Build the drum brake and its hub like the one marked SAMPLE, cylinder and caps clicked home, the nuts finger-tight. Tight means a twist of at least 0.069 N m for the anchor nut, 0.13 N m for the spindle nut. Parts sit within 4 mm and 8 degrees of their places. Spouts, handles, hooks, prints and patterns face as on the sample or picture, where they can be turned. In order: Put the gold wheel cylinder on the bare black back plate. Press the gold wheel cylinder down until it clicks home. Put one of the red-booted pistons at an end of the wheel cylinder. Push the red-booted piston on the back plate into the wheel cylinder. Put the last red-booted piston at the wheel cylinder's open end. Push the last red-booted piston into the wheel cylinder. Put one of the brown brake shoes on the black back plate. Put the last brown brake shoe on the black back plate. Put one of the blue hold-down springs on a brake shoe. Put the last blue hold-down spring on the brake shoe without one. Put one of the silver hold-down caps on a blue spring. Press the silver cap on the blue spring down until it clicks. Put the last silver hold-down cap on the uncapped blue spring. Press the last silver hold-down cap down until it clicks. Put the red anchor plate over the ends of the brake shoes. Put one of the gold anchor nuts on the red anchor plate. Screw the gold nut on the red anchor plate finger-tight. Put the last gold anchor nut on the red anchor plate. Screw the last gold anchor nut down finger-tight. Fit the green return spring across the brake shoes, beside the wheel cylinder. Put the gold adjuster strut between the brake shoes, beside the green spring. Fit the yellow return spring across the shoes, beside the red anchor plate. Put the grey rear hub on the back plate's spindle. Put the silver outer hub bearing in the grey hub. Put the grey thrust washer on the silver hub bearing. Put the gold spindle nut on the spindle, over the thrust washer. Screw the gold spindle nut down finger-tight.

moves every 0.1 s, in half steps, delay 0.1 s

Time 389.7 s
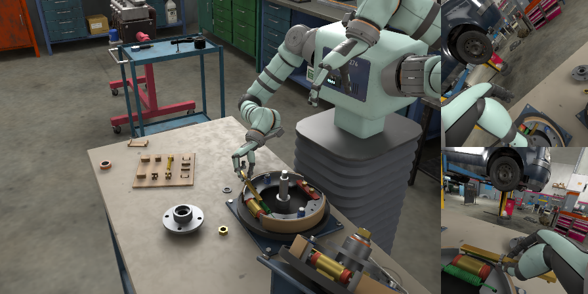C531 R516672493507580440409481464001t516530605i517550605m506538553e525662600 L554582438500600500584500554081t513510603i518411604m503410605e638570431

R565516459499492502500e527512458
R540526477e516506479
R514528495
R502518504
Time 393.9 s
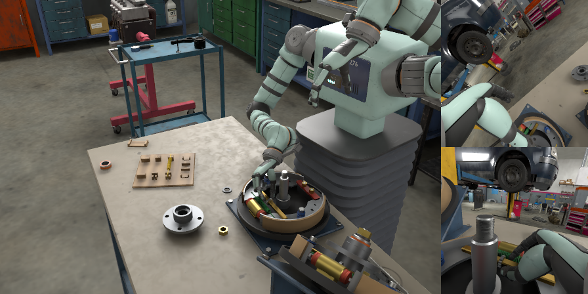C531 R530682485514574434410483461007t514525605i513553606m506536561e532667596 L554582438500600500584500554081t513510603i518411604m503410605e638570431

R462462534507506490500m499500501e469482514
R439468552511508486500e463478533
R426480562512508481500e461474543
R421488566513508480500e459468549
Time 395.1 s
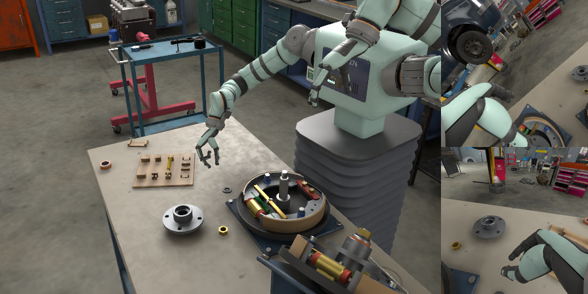C531 R487674520534578448406526478006t513526605i513553606m505536562e513647620 L554582438500600500584500554081t513510603i518411604m503410605e638570431

R421504566510508477500
R420506567508508479500
R421506566508510479500
R421508566508510479500
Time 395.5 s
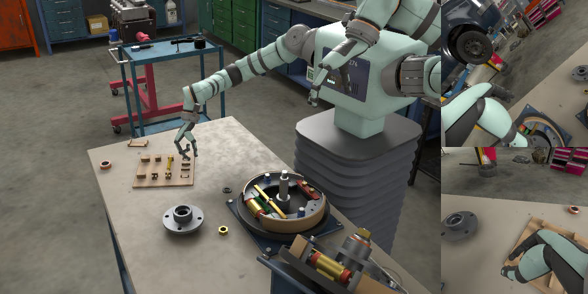C531 R469675535544575451411544487006t513526605i513553606m505536562e508639624 L554582438500600500584500554081t513510603i518411604m503410605e638570431

R423512567507510478500
R430520560507510480500
R439530552508508483500
R459536535504506488500
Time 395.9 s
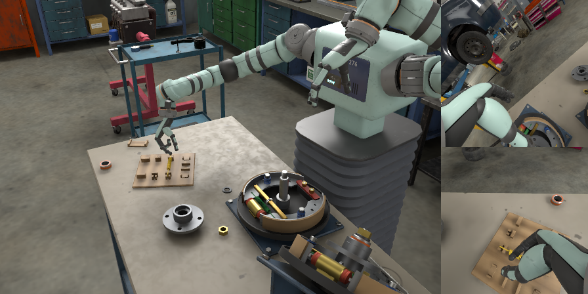C531 R452678549553569451419559496005t513526605i513553606m505536562e505634621 L554582439500600500584500554081t513510603i518411604m503410605e639570431

R485536516
R500526503
hold
hold
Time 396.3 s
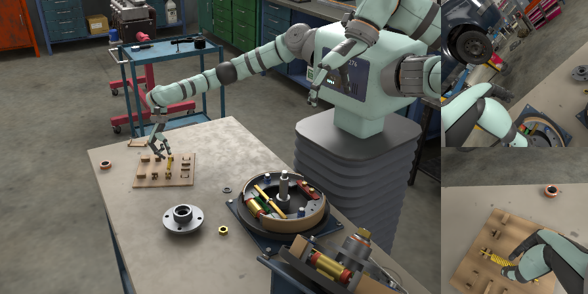C531 R446686553556567450423563499005t513526605i513553606m505536562e504635615 L554582438500600500584500554081t513510603i518411604m503410605e639570431

hold
R502498501
Rt500496500i500504500
Rt500494500i500506500
hold
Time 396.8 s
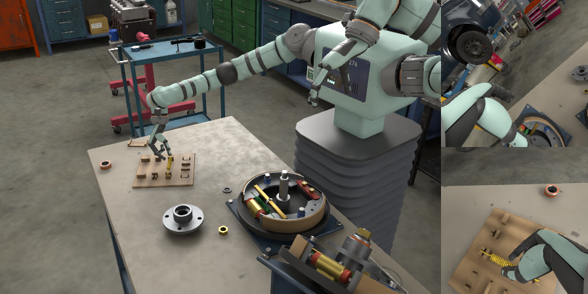C531 R447686553555567451422563499007t513525605i513553606m505536562e504635615 L554582438500600500584500554081t513510603i518411604m503410605e639570431

Ri499503500
hold
hold
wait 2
R503502500
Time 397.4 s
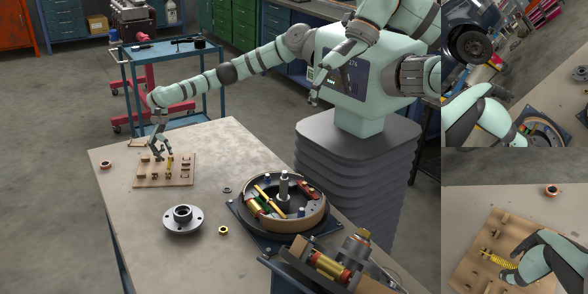C531 R447686553555567451422563499014t513520605i513558606m505536563e504635615 L554582438500600500584500554081t513510603i518411604m503410605e639570431

R501510498498500503500
R502518497
R506524499
R507522500
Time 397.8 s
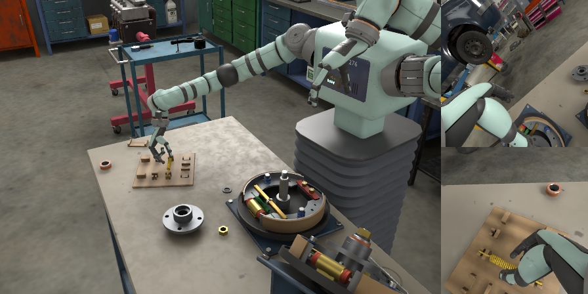C531 R447690553554567450422562498014t513520605i513558606m505536563e504636615 L554582438500600500584500554081t513510603i518411604m503410605e639570431

R510518500
R512510501499500502500
hold
hold
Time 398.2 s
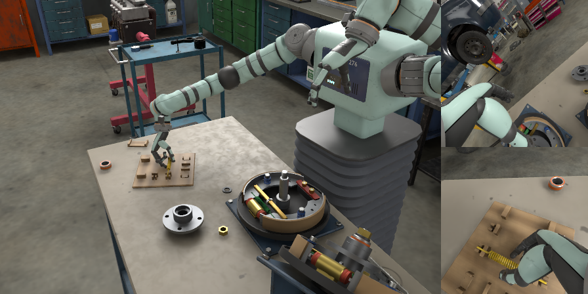C531 R448694553554567450421562498014t513520605i513558606m505536563e506638615 L554582438500600500584500554081t513510603i518411604m503410605e639570431

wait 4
R503498500
hold
hold
hold
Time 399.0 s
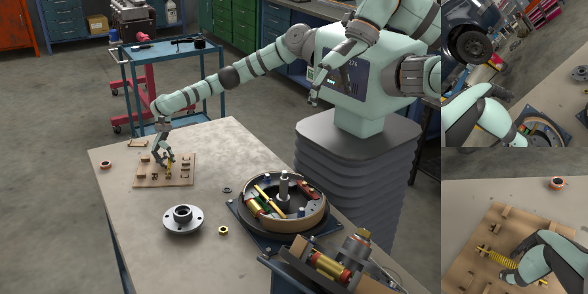C531 R448694552554567450421562498014t513520605i513558606m505536563e506639615 L554582438500600500584500554081t513510603i518411604m503410605e639570431

Rt500508500i500494500
hold
Rt500508500i501494500
Rt500507499i501493499
Ri501494500
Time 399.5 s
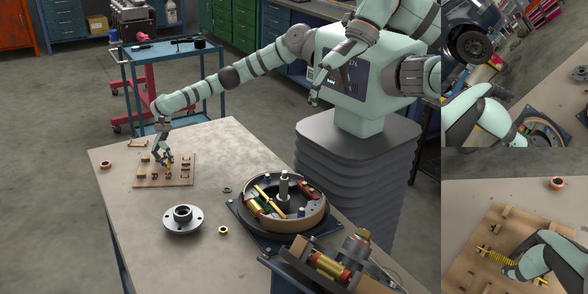C531 R448694552554567450421562498004t513528605i513552606m505536562e506639615 L554582438500600500584500554081t513510603i518411604m503410605e639570431

Rt500503499i500498500
Rt501509497i501493497m500500499
Rt501515495i502487495m501500497
Rt501518493i502484493
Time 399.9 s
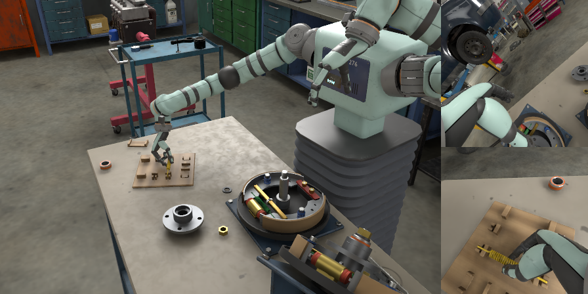C531 R448694552554567450421562498001t513529605i513550606m505536562e506639615 L554582438500600500584500554081t513510603i518411604m503410605e639570431

Rm500500497
Rt501512496i502489496m500500497
Rt500507498i501493498
Ri501492498m500500497
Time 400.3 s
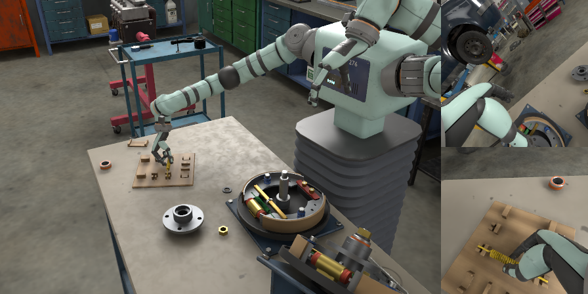C531 R448694552554567450421562498000t513530604i513550605m505537558e506639615 L554582438500600500584500554081t513510603i518411604m503410605e639570431

hold
Rm500500497
hold
hold
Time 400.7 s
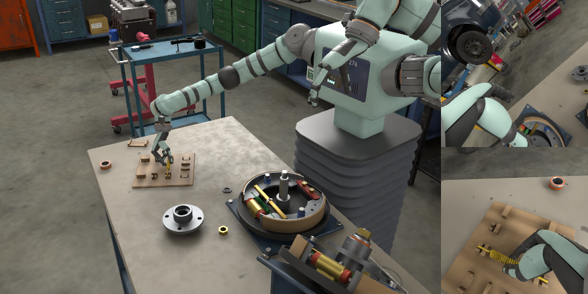C531 R448694552554567450421562498001t513530605i513551606m505537555e506639615 L554582438500600500584500554081t513510603i518411604m503410605e639570431

R504486501
R506470499
R523454490500498500500
R550446473500494500500
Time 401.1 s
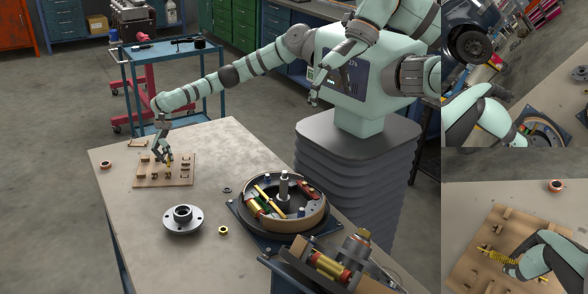C531 R449690552554567450421561498001t513530605i513551606m506537554e506638616 L554582438500600500584500554081t513510603i518411604m503410605e639570431

R573444459500492500500t501508498i502491497m500501499
R585446453499490502500t501510497i502489496
R589450451499490502500t501512496i502487495
R590454450500490500500t502514495i502486495
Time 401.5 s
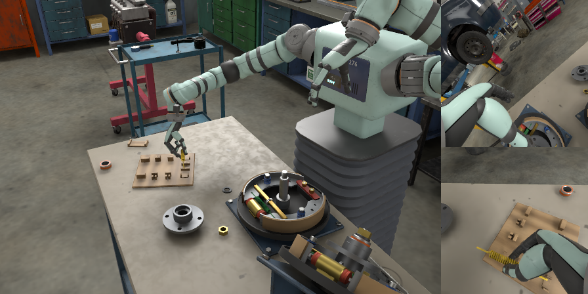C531 R465679543556568453420560493001t513530605i513550605m506538553e506636624 L554582439500600500584500554081t513510603i518411604m503410605e639570431

R590456450500490500500t502515494i503485494
R591456448499488502500t502517494i503484494m500500499e494498488
R591458448499488502500t502516494e493500480
R594462448500488500500i502483493e490498473
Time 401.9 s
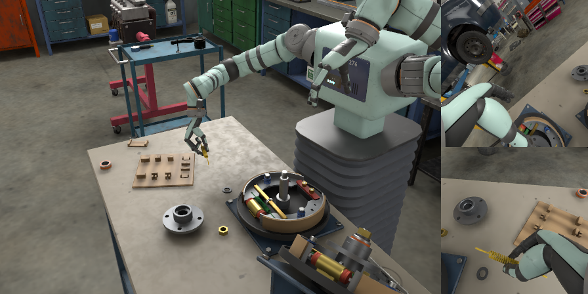C531 R484670532558570458420559487000t513531604i514550606m506538553e506634624 L554582438500600500584500554081t513510603i518411604m503410605e638570431

R594462448500490500500e489496464
R593464449500490500500e487496458
R594466448499488502500e485496449
R594468448499488502500e489498442
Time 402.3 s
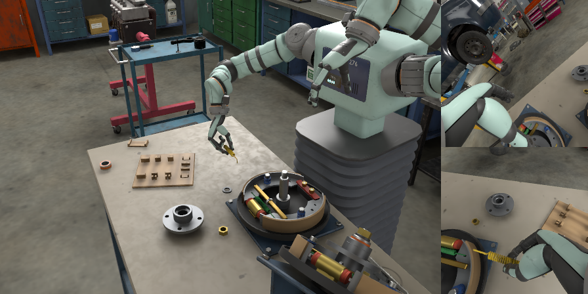C531 R505663521560570462421558481000t513531604i516550606m506538552e503633617 L554582438500600500584500554081t513510603i518411604m503410605e638570431

R594470448499490502500
R595474449499490502500t503513495i500485494
R595480449500488500500t503515495i500484493
R594484448500488500500i501483493
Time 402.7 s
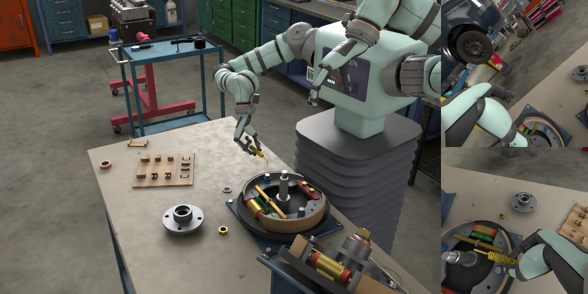C531 R526657509562571467421557475001t513531604i514550605m506538552e501632603 L554582438500600500584500554081t513510603i518411604m503410605e638570431

R594490448499490502500t503516494e512506414
R595498449499490502500i503484494e522514414
R589518451499490502500
R578544459497490500500
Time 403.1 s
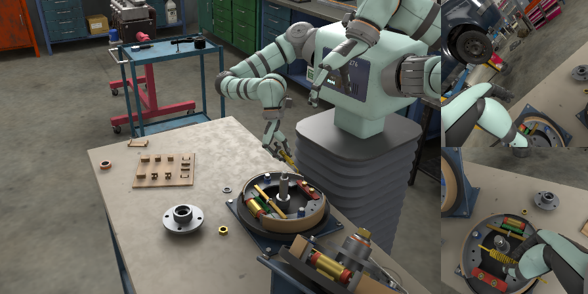C531 R546657497563572472423556468001t514531604i513550605m506538552e503632583 L554582438500600500584500554081t513510603i518411604m503410605e638570431

R555568473497494500500
R524584491
R504578501
R499558504
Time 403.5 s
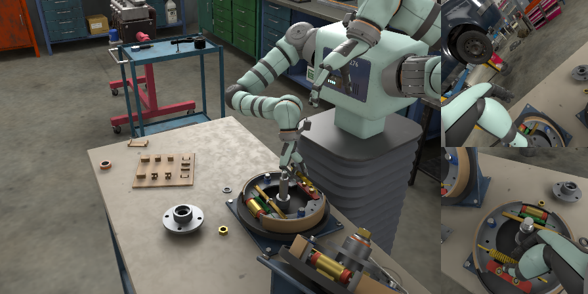C531 R556673492564572474424555465000t514531604i514550606m506538552e512642576 L554582438500600500584500554081t513510603i518411604m503410605e638570431

R498532503500500500500t501515494i502483493
R499512502t501513495i502485494
Rt500508498i502490497
Rt499506498i501492497
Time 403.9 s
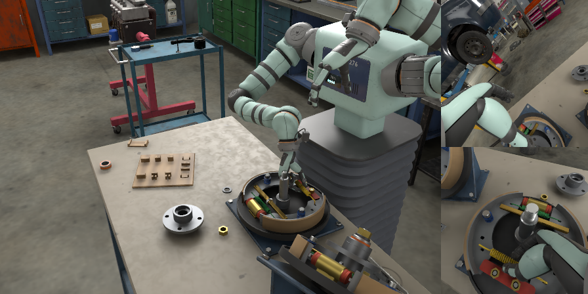C531 R556680492564572474424555465001t514530604i513550605m506538552e514647578 L554582438500600500584500554081t513510603i518411604m503410605e638570431

Rm500500501
Rt500508498
R499496504
R498496506
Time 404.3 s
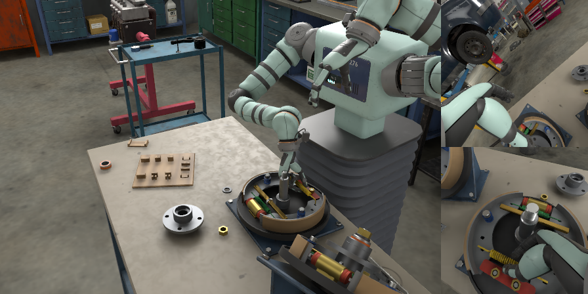C531 R556679492564572474424555465001t513529605i513550605m506538553e514647578 L554582438500600500584500554081t513510603i518411604m503410605e638570431

hold
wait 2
R502498504
R502498507500498500500
R502500507
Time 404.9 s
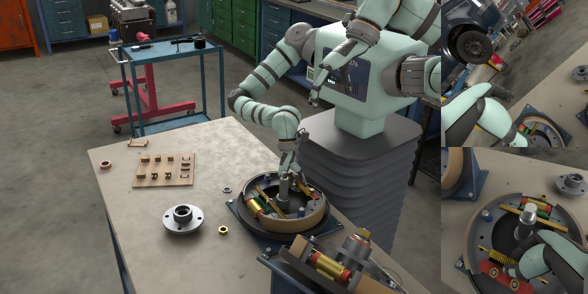C531 R556679492564572474424555465001t513530605i513550605m506538553e514647579 L554582438500600500584500554081t513510603i518411604m503410605e638570431

R502502504
R502506504
R500508503
R500504503
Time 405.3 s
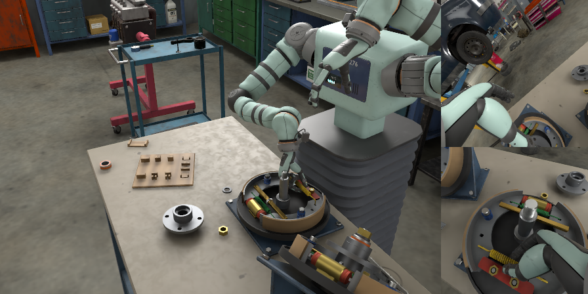C531 R556681493565572475425555465001t513530605i513550605m506538553e514648580 L554582438500600500584500554081t513510603i518411604m503410605e638570431

R500500503
hold
hold
hold
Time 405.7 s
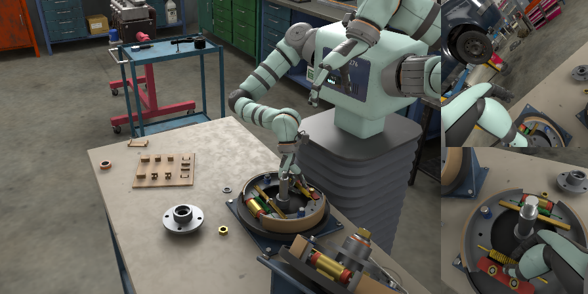C531 R556682493565572475425555465001t513530605i513550605m506538553e515648580 L554582438500600500584500554081t513510603i518411604m503410605e638570431

R500500503
R500504503
R500506503
R500504503
R500504503
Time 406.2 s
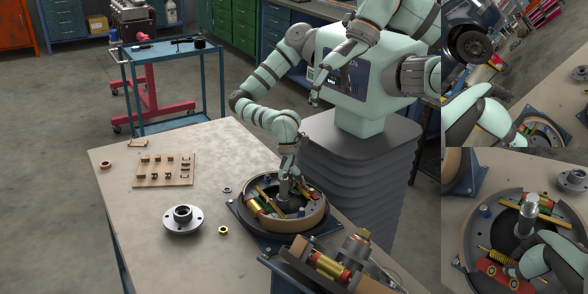C531 R556683493565572475425555465001t513529605i513550605m506538553e515649580 L554582438500600500584500554081t513510603i518411604m503410605e638570431

R500506503t500510497i501490497
Rt500512496i502489496
Rt500515495i502489496
Rt500516494i502487495
R502504501t500518493i502486495m500500499
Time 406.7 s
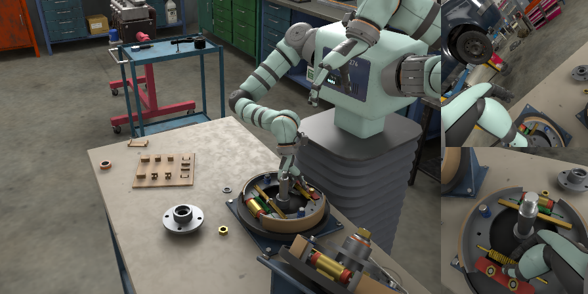C531 R556683493565572475425556464002t514529605i513549605m506538553e515649580 L554582438500600500584500554081t513510603i518411604m503410605e638570431

R500498503500500500500t501519493
hold
Ri503485494
R500498503
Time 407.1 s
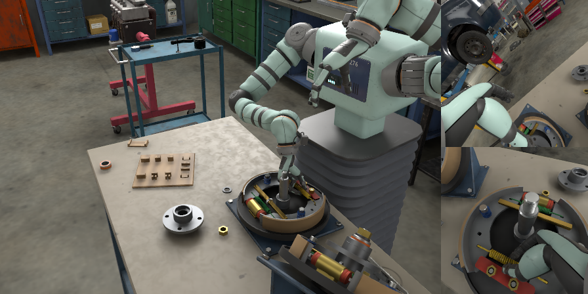C531 R556683493565572475425556464001t514529605i513549605m506538552e515649581 L554582438500600500584500554081t513510603i518411604m503410605e638570431

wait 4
Rt501516494i501485494
Rt500508498i500493498
Rt500499500i501500500
Ri501501500
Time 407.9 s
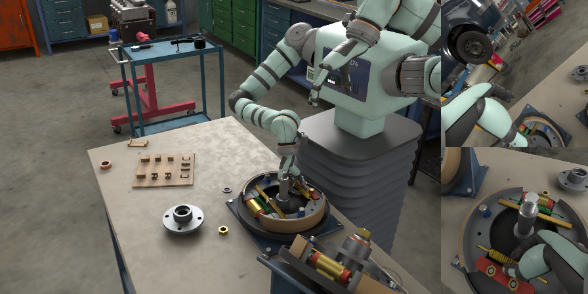C531 R556683493565572475425556464001t514529605i513549605m506537552e515649580 L554582438500600500584500554081t513510603i518411604m503410605e638570431

Rt500499500i501501500
Rt500498500i500502500
Rt500498500i500502500
R500496503t500498500
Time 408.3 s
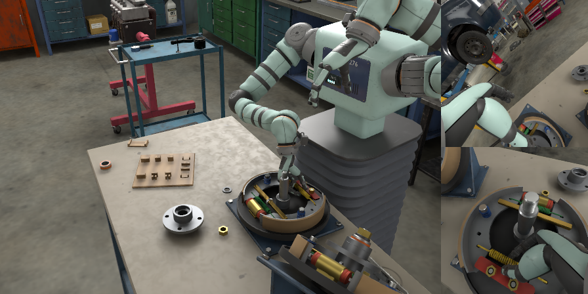C531 R556683493565572475425556464005t514527605i514552606m506537552e515649580 L554582438500600500584500554081t513510603i518411604m503410605e638570431

hold
hold
hold
R497492500
R492482497499500502500
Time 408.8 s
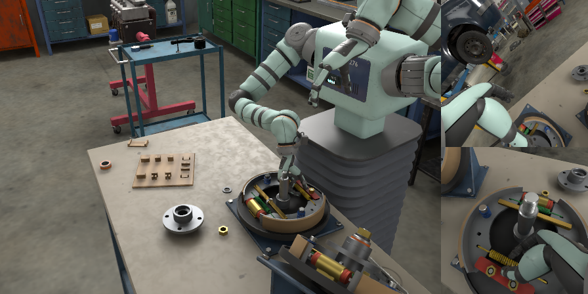C531 R556683493565572475425556464007t514525605i514553606m506537552e515649581 L554582438500600500584500554081t513510603i518411604m503410605e638570431

R489482494t500499500m500500502
R488490496i499500500m500499505
R490496497t499500500
Rm500500505
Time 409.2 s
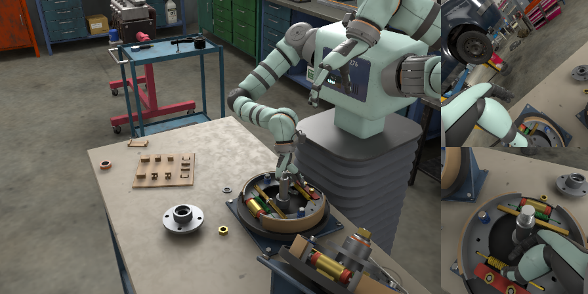C531 R553681492565572475425555464007t514525605i514553606m506537556e514647580 L554582438500600500584500554081t513510603i518411604m503410605e638570431

Ri499500500m500500505
hold
hold
hold
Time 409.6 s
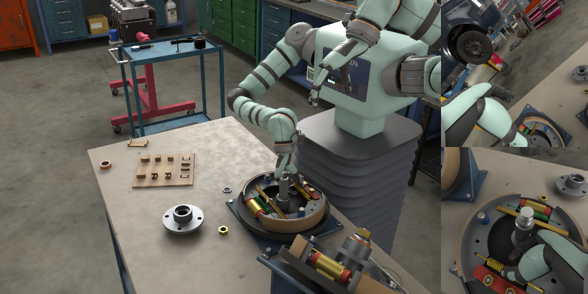C531 R553681491565572475425555464007t513525605i513553606m506536561e514647580 L554582438500600500584500554081t513510603i518411604m503410605e638570431

R500498503m500500501
R500502503500498500500
R499506502
R499508502
R499510502
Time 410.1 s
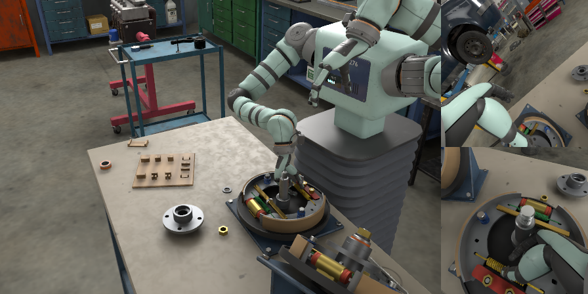C531 R553682491565572475425555464006t513525605i513553606m506536562e514647580 L554582438500600500584500554081t513510603i518411604m503410605e638570431

R499510502i500501500
R499512502t499501499
R502496501
Rt498502499i499507501
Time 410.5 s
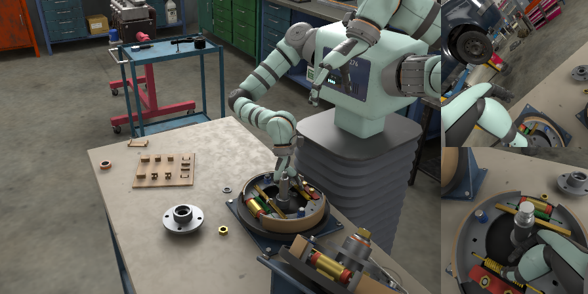C531 R553683492565572475425555463005t514524605i513548605m506536562e515648580 L555582439500600500584500554081t513510603i518411604m503410605e638570431

hold
hold
Rt501500500i499505500
hold
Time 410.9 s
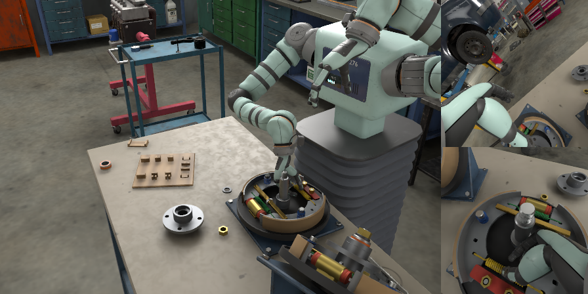C531 R553683492565572475425555464005t512526604i513551605m506536562e514648580 L554582438500600500584500554081t513510603i518411604m503410605e638570431

Ri499505500
Ri499506501
R499502502
R499504502
R502506501
R502506501i499507501
